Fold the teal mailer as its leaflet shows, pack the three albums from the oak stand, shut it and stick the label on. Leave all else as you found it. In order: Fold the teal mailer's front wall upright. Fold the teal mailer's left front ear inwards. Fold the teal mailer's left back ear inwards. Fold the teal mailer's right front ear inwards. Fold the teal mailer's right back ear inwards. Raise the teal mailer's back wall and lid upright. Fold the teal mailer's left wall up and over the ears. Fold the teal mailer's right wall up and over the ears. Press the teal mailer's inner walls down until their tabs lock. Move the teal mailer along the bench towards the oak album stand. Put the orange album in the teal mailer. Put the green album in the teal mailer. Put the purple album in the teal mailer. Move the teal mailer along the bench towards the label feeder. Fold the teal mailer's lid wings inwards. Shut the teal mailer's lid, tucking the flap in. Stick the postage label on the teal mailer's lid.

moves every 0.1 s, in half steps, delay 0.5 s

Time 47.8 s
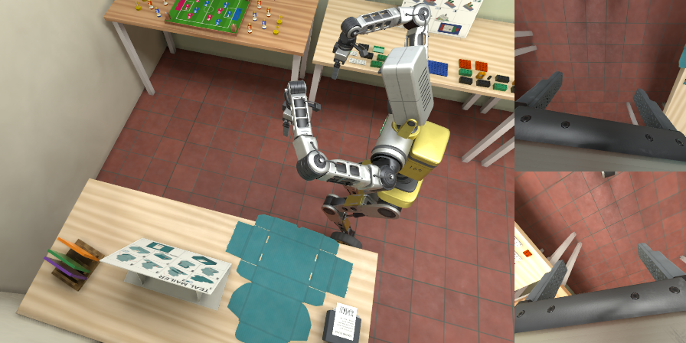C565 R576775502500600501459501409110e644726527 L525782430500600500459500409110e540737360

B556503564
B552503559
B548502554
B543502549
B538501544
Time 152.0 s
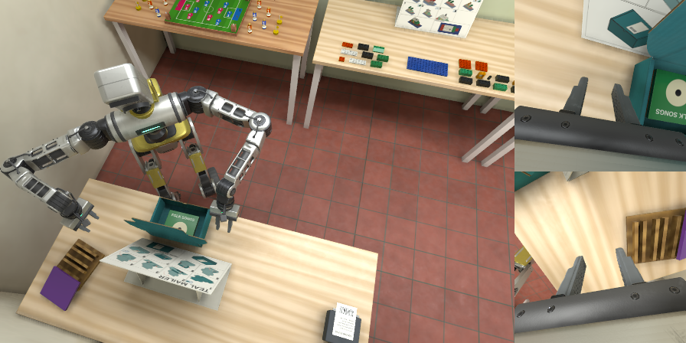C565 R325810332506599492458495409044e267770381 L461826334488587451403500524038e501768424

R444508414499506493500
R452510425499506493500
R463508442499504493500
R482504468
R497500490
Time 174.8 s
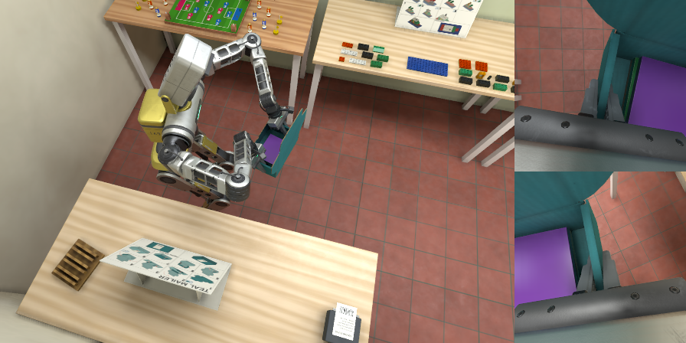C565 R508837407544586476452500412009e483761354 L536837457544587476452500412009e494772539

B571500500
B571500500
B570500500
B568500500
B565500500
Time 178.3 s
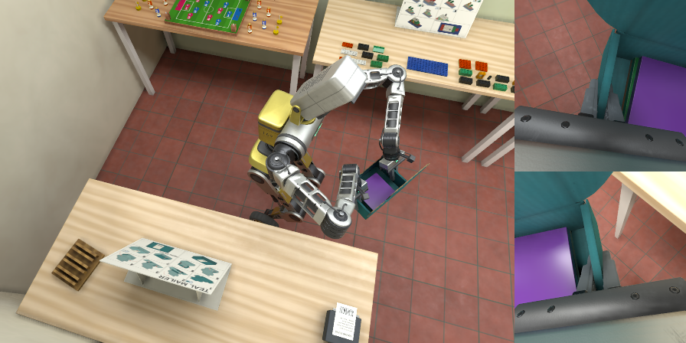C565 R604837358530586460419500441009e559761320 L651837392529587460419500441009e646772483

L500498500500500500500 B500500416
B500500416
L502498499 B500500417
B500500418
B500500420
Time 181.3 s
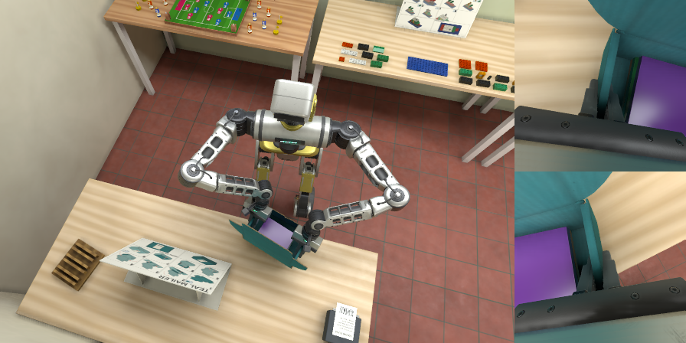C565 R489837339474587457414500552009e437761368 L538837309474587458415500552009e621772347

R495528450500476500500e500508500 L508528494498478501500
R495526453500478500500 L507526492500478500500
R497520461500482500500 L505520493500482500500
R500514472500486500500 L503514497498486501500
R501506486 L502506499
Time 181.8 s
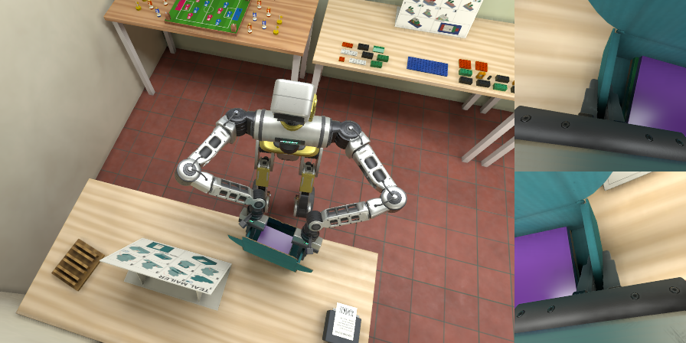C565 R486841327483586453406500535009e433763370 L540841307483587453406500534009e619776346

hold
hold
R500500500500500500517 L498500501500500500517
hold
L500500500
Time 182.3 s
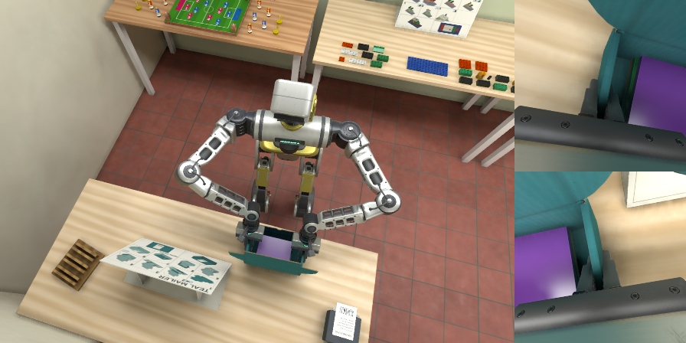C565 R485847317490586451402500520009e433765370 L542847305489587451402500520009e616779345

hold
hold
hold
R500496500500500500509 L501496502500500500509
R501474502 L501472502
R501448504500500500503 L501444504e508468501
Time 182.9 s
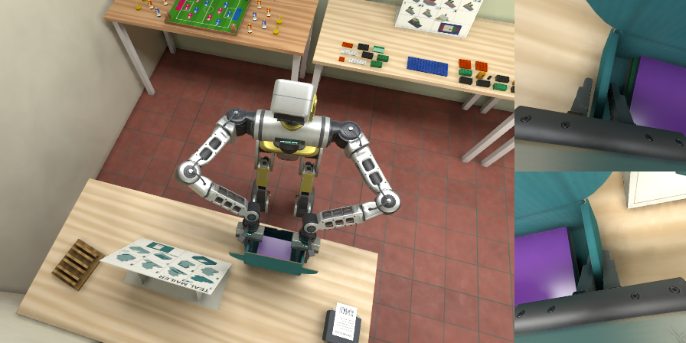C565 R485847317490586451402500521009e433765370 L542847305489587451402500521026e616779345

R500424516500498500500 L505420516500502500503e517454505
R500414528500494500500 L514412527500508500500
R487428526497484497500e460458546 L527430517500520500500
R471452515496472495497 L534456501498532501497
R461468509493466495500 L535470492498538501500
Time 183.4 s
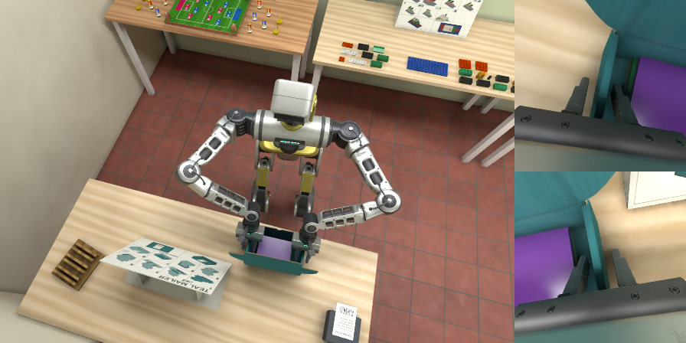C565 R486844317490586451402500520035e433764370 L542844306489587451402499521035e616778345

R461474506493466495500 L536474491497538500500
R462476507493466495500 L538476490497538500500
R461476506493464495500 L538476490498538501500
R461476506493464495500 L538474490497538503500
R463474505492466493497e467506570 L536476491497540503497
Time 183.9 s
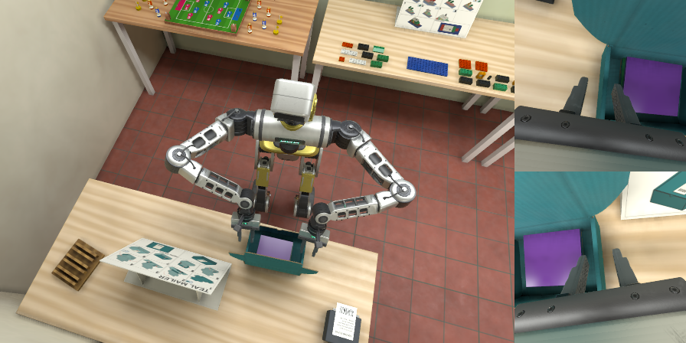C565 R481825323500585448400502505035e420754385 L548825309480586453407499538035e630768353

R467474504492466496500 L534478488498540501500
R475472497492464496500 L527480483497538500500
R491472486493464495500 L511486473497538500500
R508470475493464495500 L497492464498540501500
R517470471492464496500 L489494458498540501500
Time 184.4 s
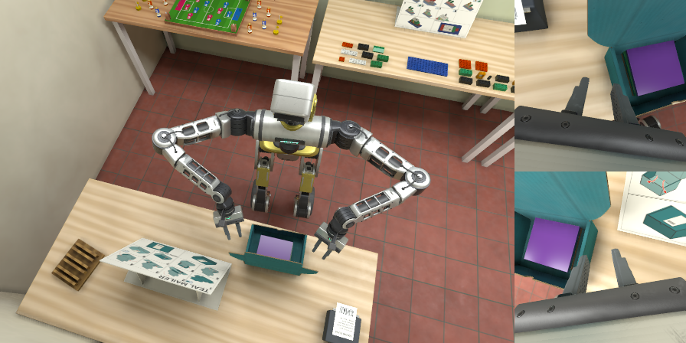C565 R471818325521581446404507472035e408756405 L558818306463584461427499568035e642767364

R519470469492464496500 L488492456497538500500e465500464
R519470469493464495503 L488492456496538501500e459500462
R519470469492464493500 L489494455497540503500e454504460
R520470471492464493500 L489494455498540501500
R520466471491464495500 L489492455496538501500
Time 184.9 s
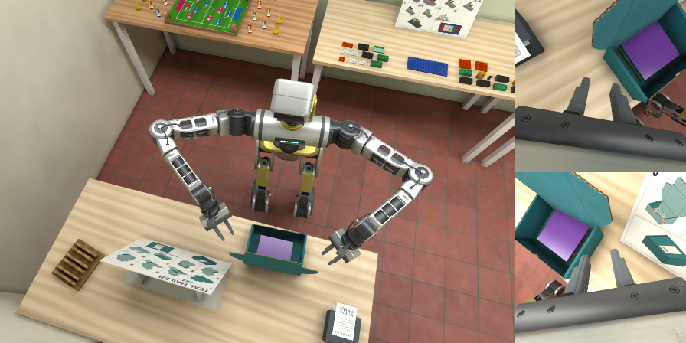C565 R467811322540577450417508445032e406758409 L562814300451584474453500588032e642768364

R519472472492466496500 L490494456496538501500
R517470471492466496500 L492492458497536500497
R517468471493464495500 L493494462497532500500
R517470473492466493500 L495496471497524500500
R515474477493472495500 L499498483498512501500
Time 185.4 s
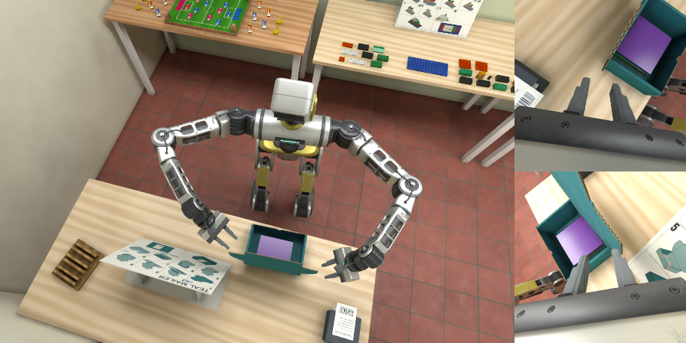C565 R473802313561570463443506418035e410759397 L558811287443582494491501600032e626769350

R512480483495478497500
R508488491496488498500
hold
R497500500500500500500
hold
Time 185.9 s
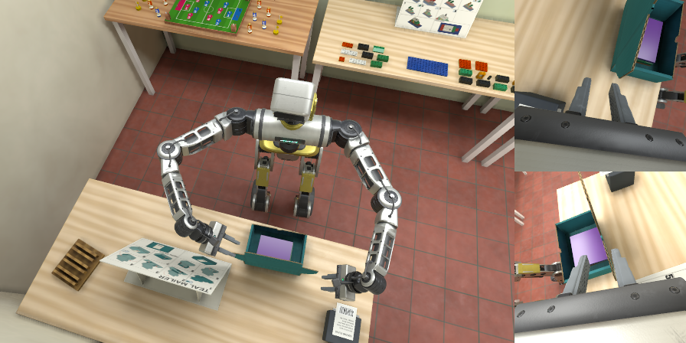C565 R478794305573565480472502404035e418761384 L556810278443582509520503598029e608769342

hold
hold
hold
R517514496
R535530492500500500495 L498500501
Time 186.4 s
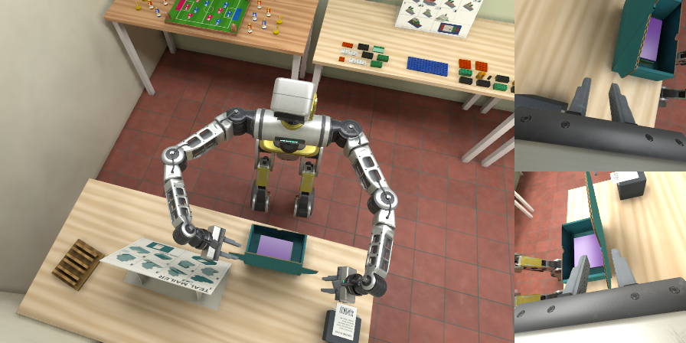C565 R479792304575564485479501402035e420761382 L556810277443582509520503598029e608769342

R550544488 L488500502
R557550487 L477500503
R555548489 L464500506
R545538489500500500470 L458500508
R525520493 L468500518
R507508499 L484502528500500500511
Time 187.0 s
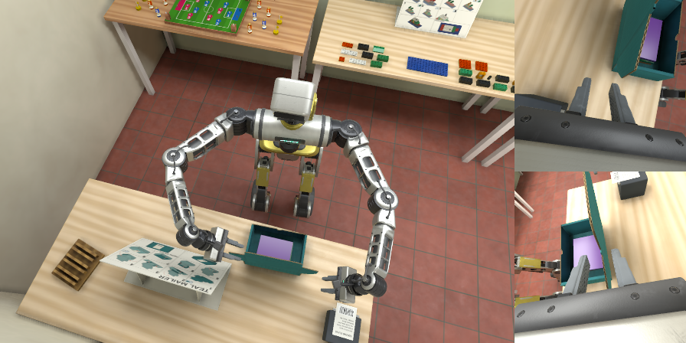C565 R482795303575564485480501402030e422762380 L556810278443582509520503598029e608769342

L499502534501500504500
L502502537502502512512
L496502537504502517500
L488502536505502522507
L476502535506502523500
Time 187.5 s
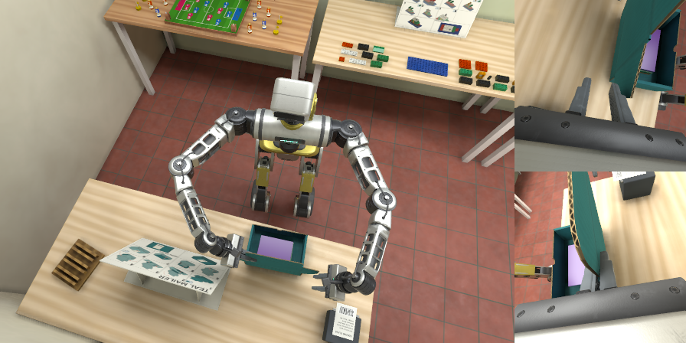C565 R495804300575564485480501402003e427766375 L547810281443582509520504598032e609770342

L468502534506502523500
L461502531507502525500
L457502527506502526494
R498508494 L454500517507502528500
L450500505507502528490
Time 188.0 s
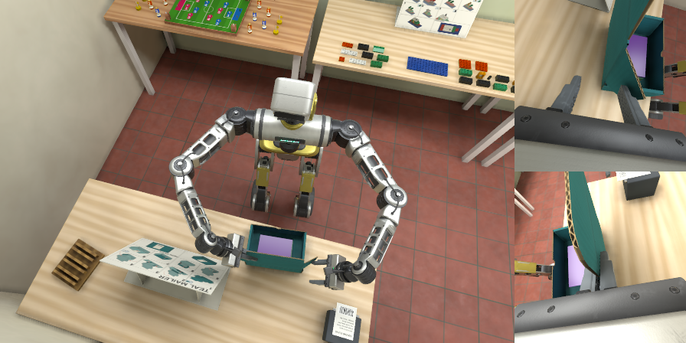C565 R495804301576564487482501402003e427766375 L546810289434574510520504598058e619773346

L452500495505502525500
L460500489502500519486
L469500487503500513500
L478500489501500507472
L486500496
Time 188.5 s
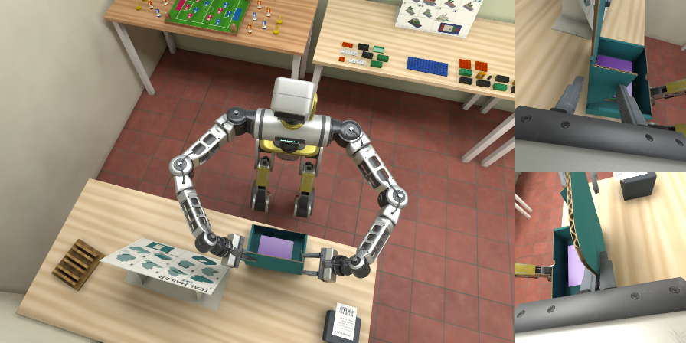C565 R495804300575564485480501402003e427766375 L535810297417554515520503598042e620783348

L491500502500498500500
hold
hold
hold
R500508500501502502523
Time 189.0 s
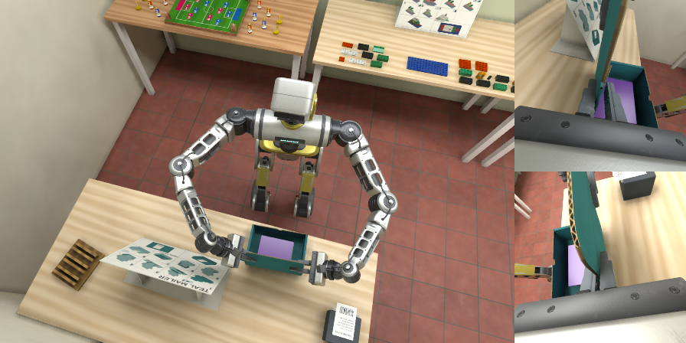C565 R495804300575564485480500402003e427766375 L527810295411542518521504598009e614787346

hold
hold
hold
R478502505496502495500
R439512516490500488500
R408522526488500479500
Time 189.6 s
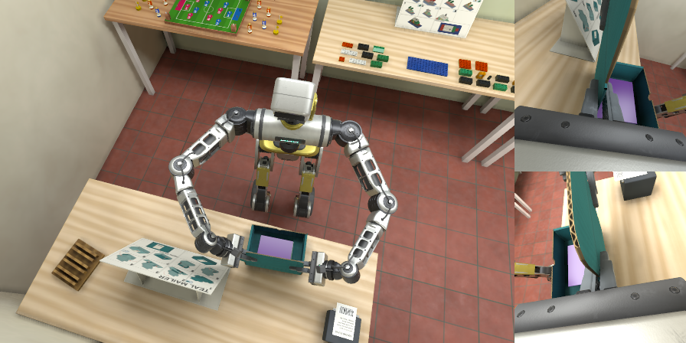C565 R495805300575565485480501402022e427766375 L527810295411542518521503598008e614787346

R401524531491500476500e451540560
R431518538496500483500e462522551
R477508547
R515504550
R534502545500498500500
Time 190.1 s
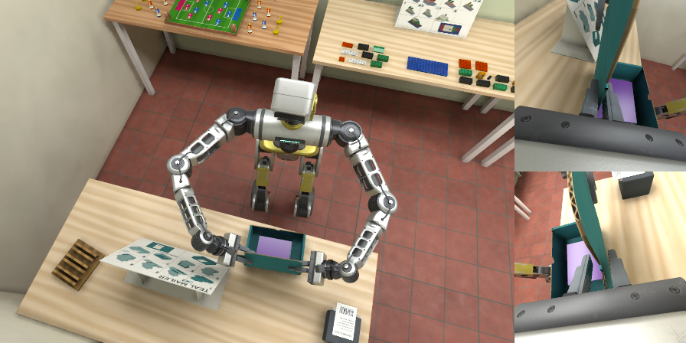C565 R486807302579559482480497402026e419772382 L526810295411542517520503598008e614787346

R545502533
R551502518
R549502507
R541502500
R530504502494498502500 L498500504493498503500
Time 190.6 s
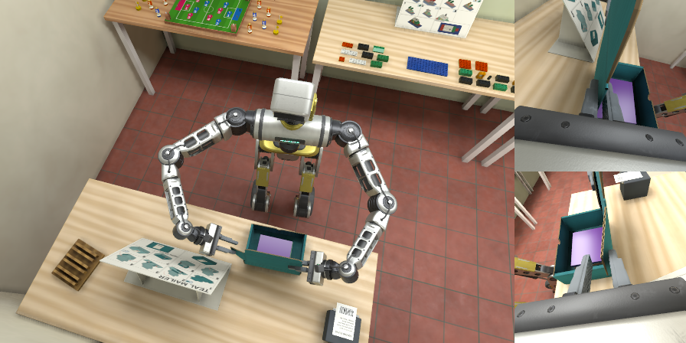C565 R477810313584550479478496402026e411774394 L526810296412543519523503597009e614787346

R517510512483500504500 L500502516481498505500
R509516521471500505500 L502504524471500505500e543508524
R506520526464500506500 L503506529465500508500e547510529
R506524526462500507500 L504508530462500507500e548514533
R507528525462498507500 L505510529461498509500e546516535
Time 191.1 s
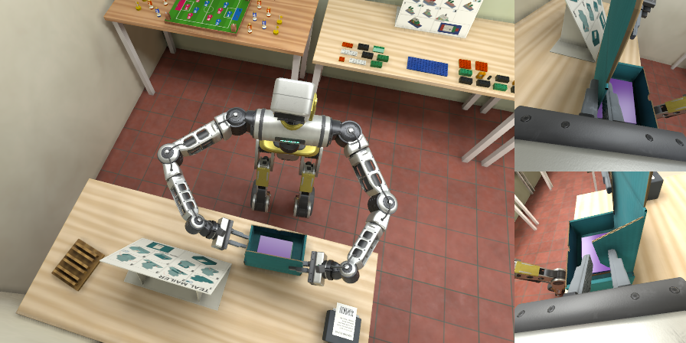C565 R488811317584550480480496402026e412775393 L527810295411542517521504598008e615787347

R506530523462498507500 L505514529462500510500
R505530522464500509500 L504516527462500510500
R504532517464500509500 L504518527462500510500
R504534515462498507500 L506520526464498509500
R503534513462498507500 L505520525464498509500
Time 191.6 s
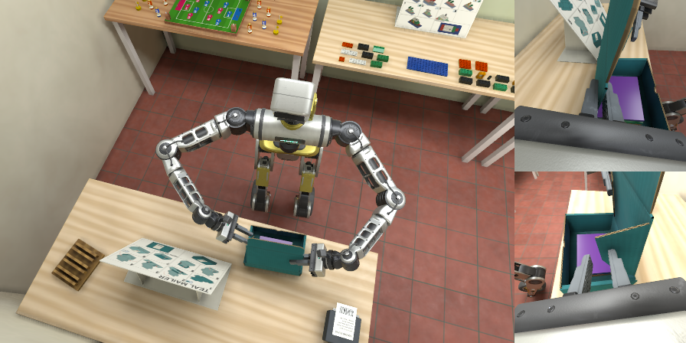C565 R490816322581547465480466408026e408778403 L528812302409540505520534592008e627790354

R504532512465500508500 L504520520465500508500
R502524506474500506500 L501516514474500506500
R501512502487500503500
L500502500497500503500
hold
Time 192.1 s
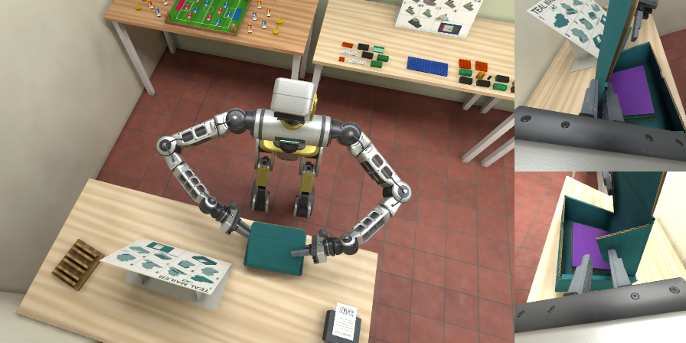C565 R491825327578538450484435426026e406786411 L529816309406532491515565574008e635797364

hold
hold
R476488502506506508503
R450472502511512517506
R442460501511516520500e481414518
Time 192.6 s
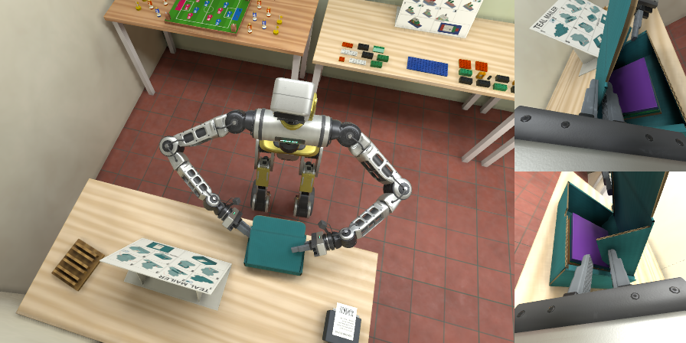C565 R491829329577532444486423437025e407791414 L530819312405528487514576563008e636799366

R456460502512514518500e488438520
R466456502514514517506e494458518 L500500500
R478446502514516520500
R490436503514518520507
R500426503515520521500
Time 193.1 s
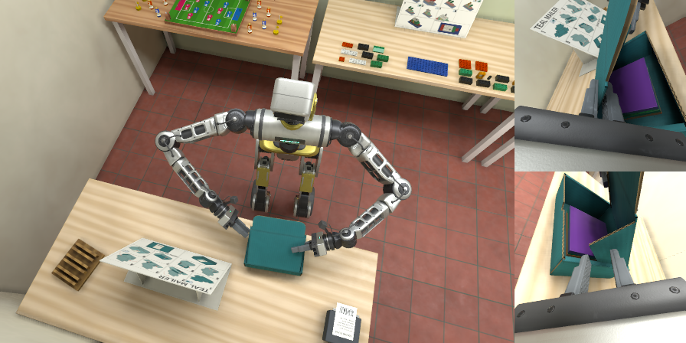C565 R484825329570541442489425434031e404782415 L530819312405528487514576563008e636799366

R508418504516522523503
R524426504515522524500
R538442500516522526500
R557464495517522525500e551434389
R574482489517522525500e574430376
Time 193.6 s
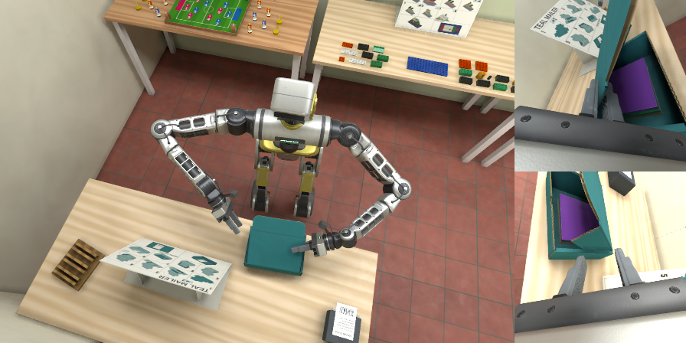C565 R478810330552559439491432427044e403770419 L530819312405528487514576563008e636799366

R584494489516522526500
R589496489515520524500
R591500491515520524500
R590506494516520523500
R568522504512514518500
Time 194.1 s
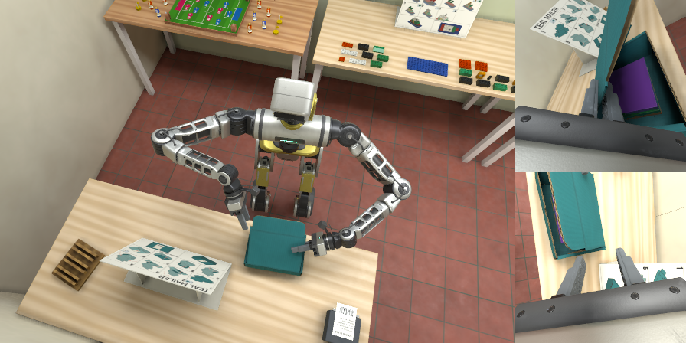C565 R490794329521578442490442419047e414754393 L530819312405528487514576563008e636800366

R537538517505506509500
R515554521501502502500e520510486
R508564519
R504566505
R500562490
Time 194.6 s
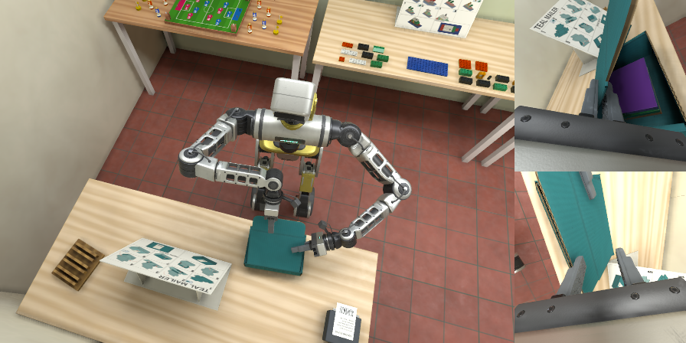C565 R512794327495587451486451414047e441743370 L530819312405528487514576563008e636799366

R498550478
R497536471
R495528468
R496522467
R496516470
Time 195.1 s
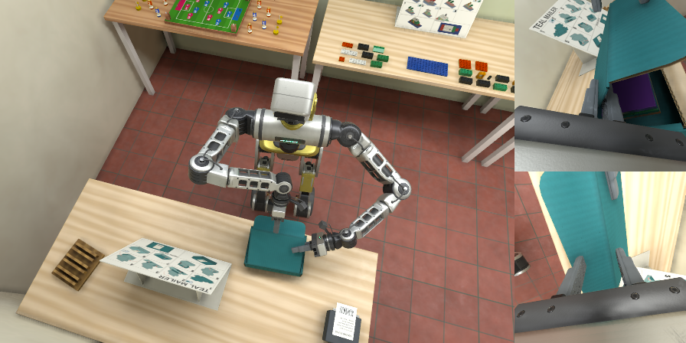C565 R515808330491587452485451414047e449746365 L530819312405528487514577562008e636800367

R497510474
R497510484 L498502510493502503500
R499516496 L499510514483502504500
R501526504 L499518518474502506500
R502534509 L501526520467502506500
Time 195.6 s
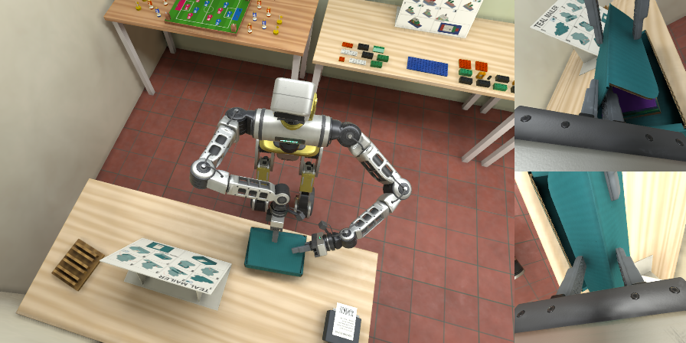C565 R514816323492588453485452413047e450752363 L530819311405528486513576563008e636799367

R502538509 L501528520464504506500
R502536506500500500512 L501528517467504506500
R504524520510500497500 L500520513478502505500
R506512539523498494509 L499508508491502502500
R505500535528498493500 L498502504
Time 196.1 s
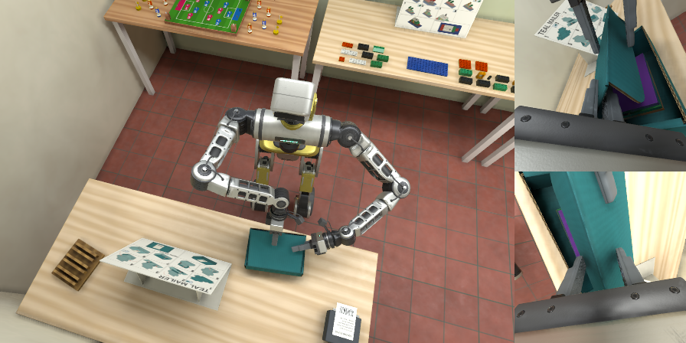C565 R513821322492588453485452413048e450754362 L530821313404523482511585551008e637803370

R505500522529500495500 L499502498498500501510
R503502510520500496500 L501500494
R502502506509498498500 L502500499
L520498496
L544498490500498500500
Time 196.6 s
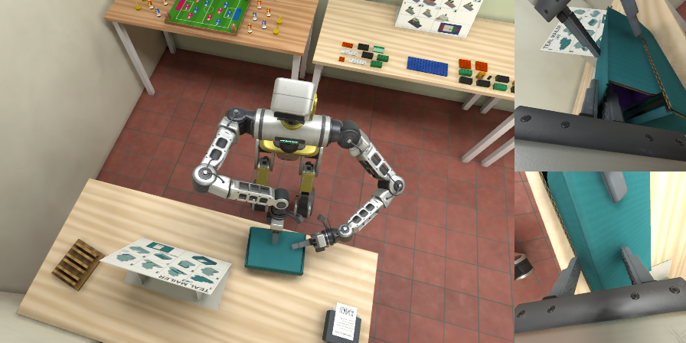C565 R514827328493592462484461409063e450758362 L530826316403516480509594534008e636811377

R500506503 L570496485501496502500
R500510503 L589496482500494503512e535480534
R499518506 L596492492e540476540
R501524507e502506499 L595490506502498499507e539476548
R501530507 L585490493505492493500
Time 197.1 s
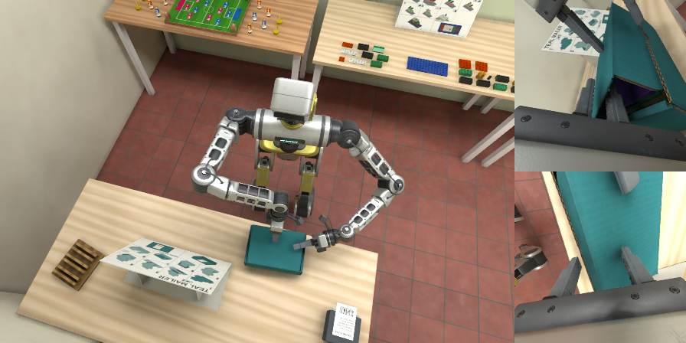C565 R515826329495596472484472405062e449759362 L535826315404515479508594533019e638811379

R499534506 L572494465510484487500
R499538506 L555500440513480481500
R500534503 L539502430514478479500
R500526500 L533502427515476477500
R499520498 L535502425515476477503
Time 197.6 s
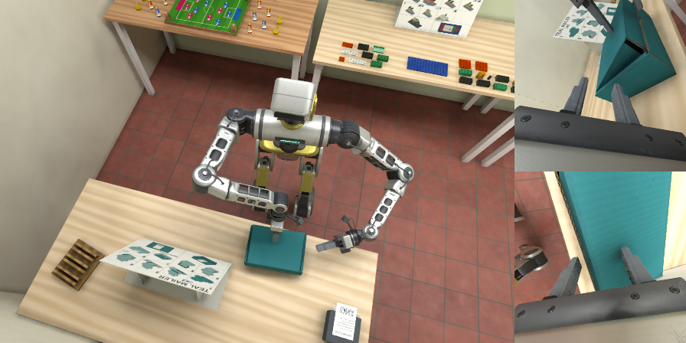C565 R515830331495596472484472405062e450760361 L560824313405517474507593535038e648804389

R500518500 L535504425514476479500
R500518500 L535504425515476480500
L535504425516476479500
L536504427515476477503
L536504427514476479500
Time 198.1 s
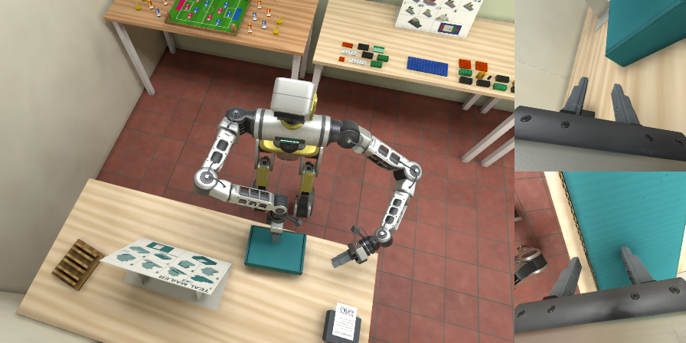C565 R515837331495596471484471406062e450764361 L571824294417539459516586549041e648795381

L537502429515476480500
L532502438513478481500
L524502450510484484500
L514502470505490491500
hold
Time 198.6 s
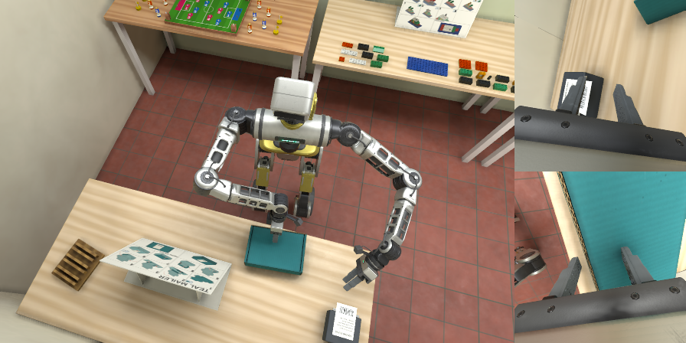C565 R515837331495595470484470406062e450764361 L581824275437559449519575564044e642791369

hold
hold
hold
hold
L499504496
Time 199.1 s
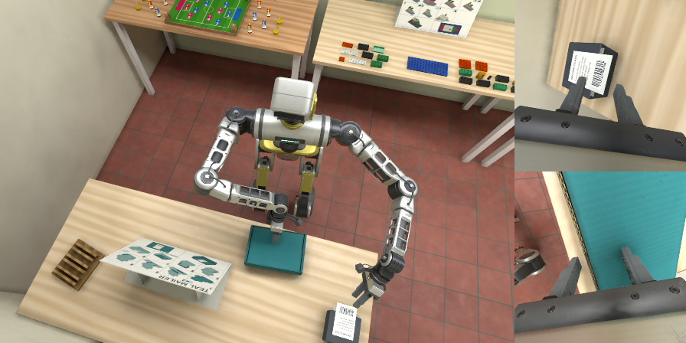C565 R515837331495595470484470406062e450764361 L587824264451570447518567572044e636788361

L499506496
hold
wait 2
R497492500 L494512489502502499500
R490468500507500497494 L486524480502502499496
R465452495507498484500 L476532473500502500500
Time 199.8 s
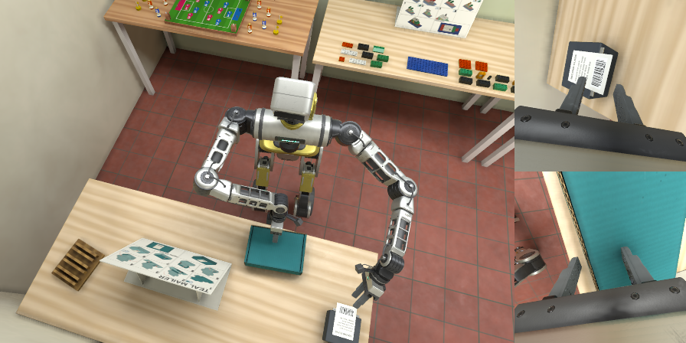C565 R515837331495595470484470406062e450764361 L586825264451569447518567572044e636789361

R437454495507496474494 L475534472500502500496
R418464491506496467500 L477532475
R416472491508496465495 L484522480500500500496
R414474492508496465500 L491506489
R413474491508496465494 L498494494498500501493
R413474491505496465500 L500486497
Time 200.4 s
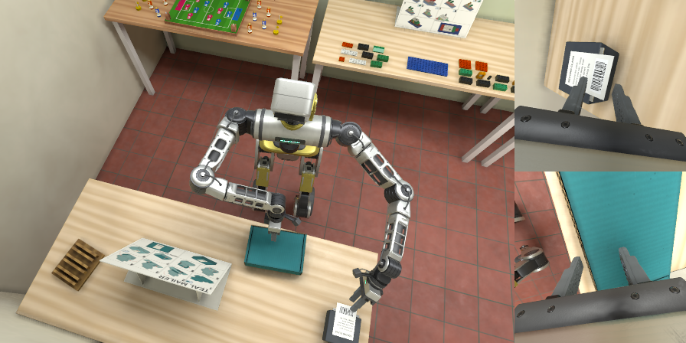C565 R512831331500596474483474405056e444762364 L584829260451570448519567572040e632791358

R414476490505496465494e454516573 L500480497500498500491
R414474492506496467500 L499480496
R416474491506496467497 L498486494500500500482
R428478494507496471500 L498496501
R447482494505496478500 L500500503
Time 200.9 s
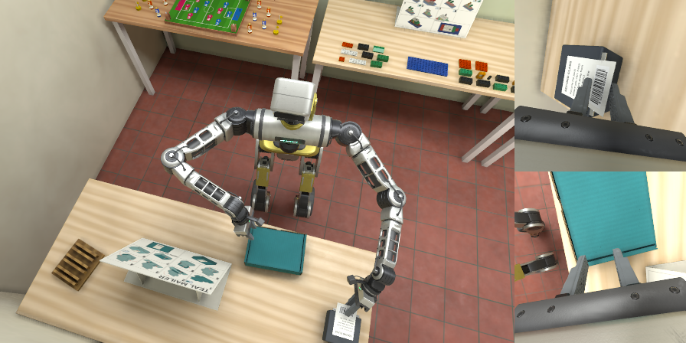C565 R486822329534592481480488403039e414767390 L580833256450570449520567572027e625792354

R471492495501498489500
hold
L500500503
hold
hold
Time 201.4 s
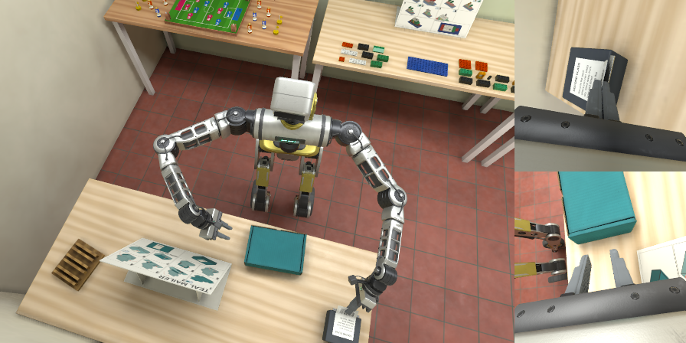C565 R465815327561579488481499402030e408771402 L580829255450570448519567572000e626790354

hold
Re500510500 L500490503502500499500e503504497
L500478500
L499464496
R500496500 L498450488
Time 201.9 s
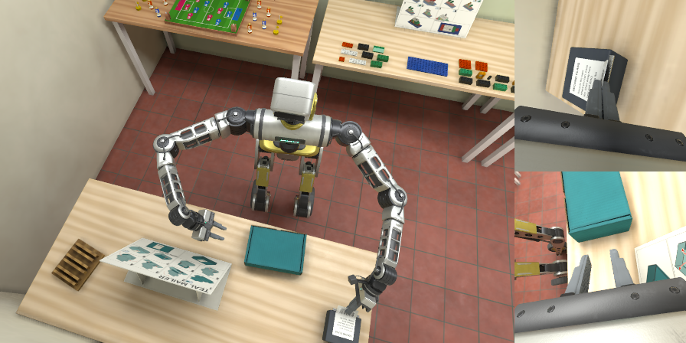C565 R462815326563577488482500402030e407771402 L580830255450569448519567571000e626791354

L495438491
L489432499
L465442521
L443464544500498500500
L431484558
